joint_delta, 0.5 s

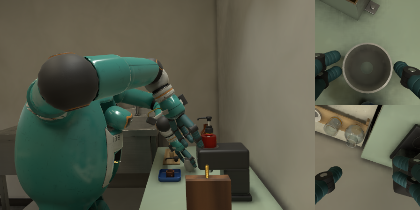R joints 81 78 -57 135 -105 84 144, 420 -208 269, 47 3 -88, -37 92 -16, 67, tips 0 -42 145, 12 41 147, -12 41 146. L joints 61 56 -76 126 -146 92 22, 416 219 48, 46 24 -85, 45 -89 0, 69, tips 0 44 145, 12 -43 146, -12 -42 147. Torso joints 485. Base. Camera 394 -867 460, -10 99 -12, 99 10 -6

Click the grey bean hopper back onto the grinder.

R485529507516495481487501t500500500i500500500m500501500 L500500500501499500500498t500498500i500502500m500502500 B500500500
